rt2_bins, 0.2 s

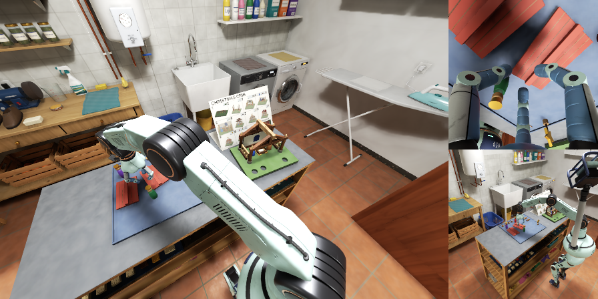R 559 313 93, 1 -1 -100, 35 -94 1, 38, tips 0 -27 147, 23 14 147, -24 14 147. Base. Camera 41 171 684, 60 -33 -73, -48 -87 0

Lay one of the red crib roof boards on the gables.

0 133 167 117 132 127 85 186 128 128 128 128 128 128 128 128 128 128 128 128
